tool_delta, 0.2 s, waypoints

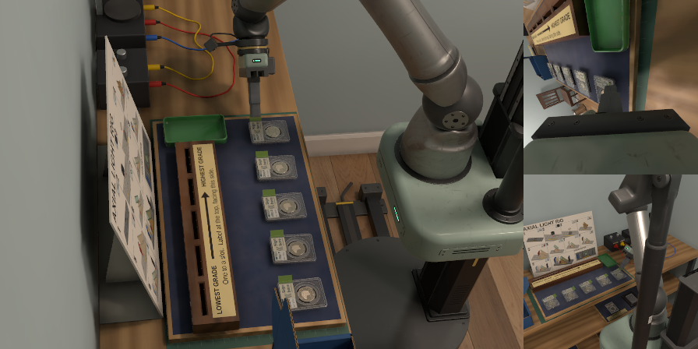R 69 1171 1158, 10 74 -67, -11 67 73, 0. Camera 2043, 5 76 64, 100 -7 0

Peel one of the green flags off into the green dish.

R506494493499500500500
